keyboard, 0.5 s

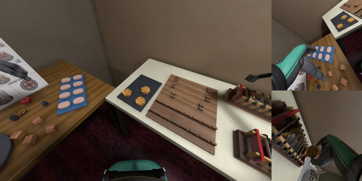R 658 277 231, 59 65 -47, 62 0 79, 33, tips 14 14 124, 15 78 126, 6 44 67, -10 42 59, -22 40 53. L -403 203 190, 1 100 0, -41 0 -91, 96, tips 15 12 123, 21 -106 124, 4 -106 125, -13 -107 122, -28 -104 102. Base. Camera 423, 0 74 67, 100 0 0

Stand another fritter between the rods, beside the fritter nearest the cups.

R> d19 f30 s5 k1 e1 l2 x16 thumb 1 0 -1
